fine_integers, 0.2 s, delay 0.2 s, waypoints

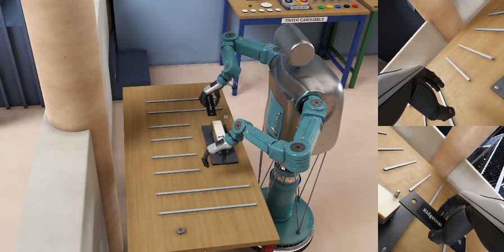R 417 -191 121, 0 0 -100, 100 -6 0, 40, tips 15 19 124, 21 74 125, 4 74 125. L 479 242 108, 1 2 -100, -100 1 -1, 51, tips 15 -13 125, 21 -79 125, 4 -80 126. Base. Camera 822 1532 1333, -13 -78 -61, -99 15 2
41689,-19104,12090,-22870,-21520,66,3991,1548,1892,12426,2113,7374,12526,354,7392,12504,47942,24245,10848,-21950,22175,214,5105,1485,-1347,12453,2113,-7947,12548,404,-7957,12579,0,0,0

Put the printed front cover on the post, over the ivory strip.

40078,-9755,13090,-23199,-21166,86,2564,1633,3418,12139,2032,6427,12334,380,6860,12390,50286,32992,8848,-21397,22125,635,5043,1479,-1331,12454,2103,-7855,12549,411,-7834,12573,6,34,2
